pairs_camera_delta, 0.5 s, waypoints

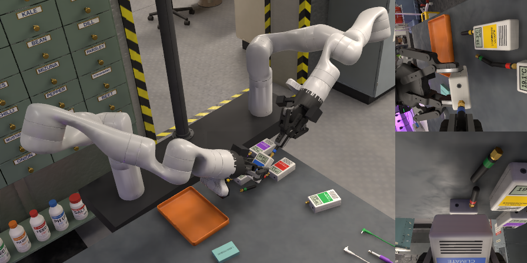R 164 97 1303, 67 9 73, -65 -41 64, 44. L 241 20 1312, -56 83 -5, 59 44 68, 8. Camera 971, -10 -79 -60

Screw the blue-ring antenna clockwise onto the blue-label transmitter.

R: position x=+0 y=+0 z=+0 rotation rx=+0.0 ry=+0.0 rz=-0.2 grip=-10 | L: position x=-1 y=+0 z=+0 rotation rx=+2.8 ry=-4.4 rz=+0.4 grip=+11
